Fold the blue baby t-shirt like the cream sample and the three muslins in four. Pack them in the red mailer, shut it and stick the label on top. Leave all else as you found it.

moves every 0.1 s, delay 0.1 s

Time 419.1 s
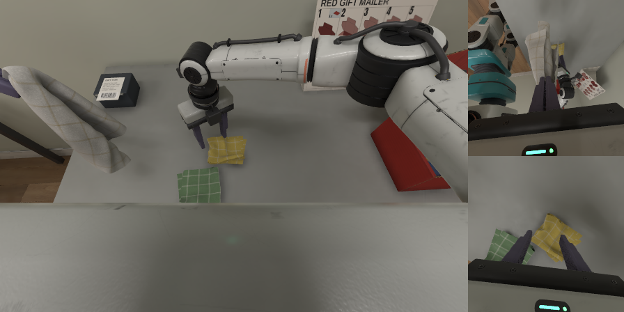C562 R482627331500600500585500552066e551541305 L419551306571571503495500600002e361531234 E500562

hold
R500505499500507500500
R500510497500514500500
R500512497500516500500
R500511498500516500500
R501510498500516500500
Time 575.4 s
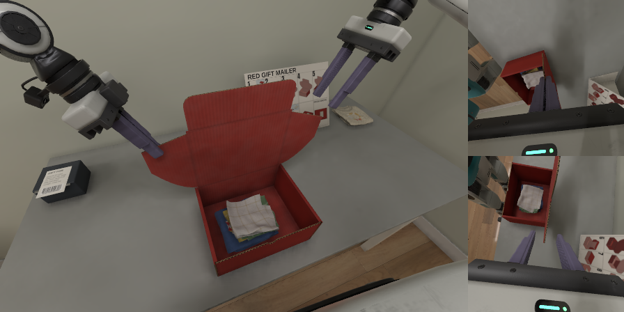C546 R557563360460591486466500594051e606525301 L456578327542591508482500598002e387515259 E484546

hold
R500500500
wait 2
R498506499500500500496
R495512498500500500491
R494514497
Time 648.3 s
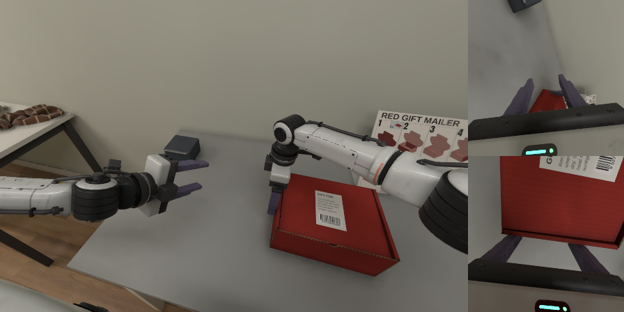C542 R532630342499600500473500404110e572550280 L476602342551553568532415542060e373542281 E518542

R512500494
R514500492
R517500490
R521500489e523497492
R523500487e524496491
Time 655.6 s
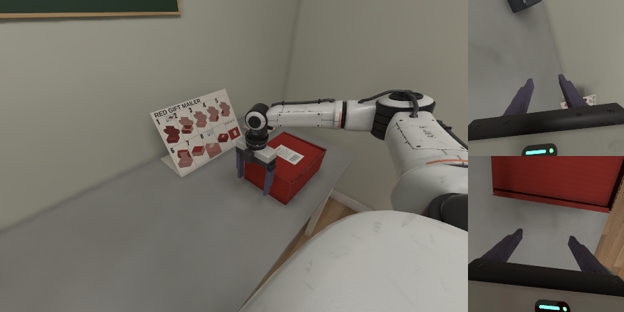C538 R515625367500600500571500430110e581543335 L389603265467553578479415548060e391543144 E458538

R478476475
R477474473
R476472471e487490505 Le500500499
R474469469
R475469470
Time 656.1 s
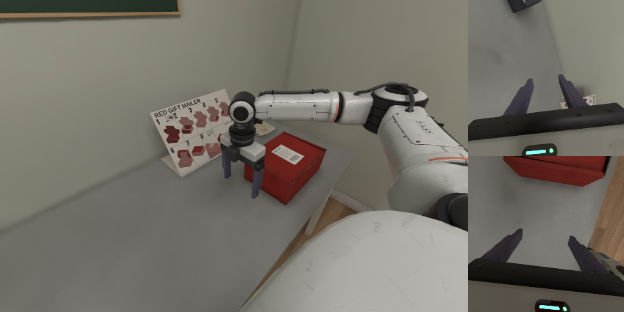C538 R503612353500600500571500430110e576539337 L389603265467553578479415548060e391543144 E458538

R484481481
hold
hold
hold
R500500500
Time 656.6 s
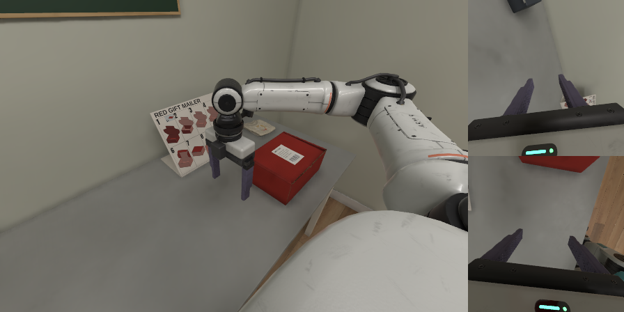C538 R496604345500600500571500430110e571537338 L389603265467553578479415548060e391543144 E458538

hold
hold
hold
hold
hold
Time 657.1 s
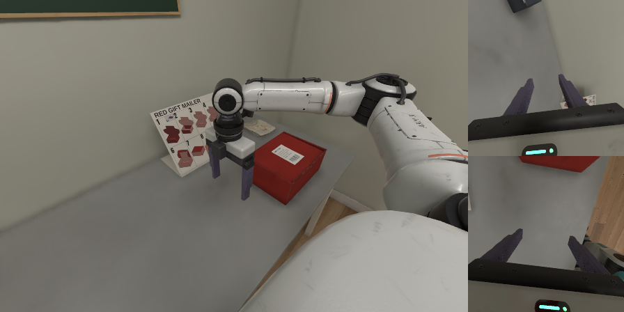C538 R496604345500600500571500430110e571537338 L389603265467553578479415548060e391543144 E458538

hold
hold
hold
hold
hold
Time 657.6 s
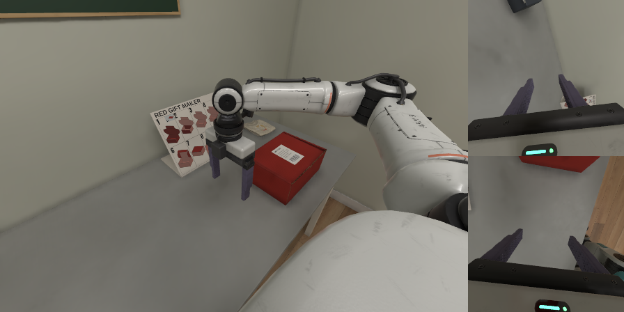C538 R496604345500600500571500430110e571537339 L389603265467553578479415548060e391543144 E458538

done
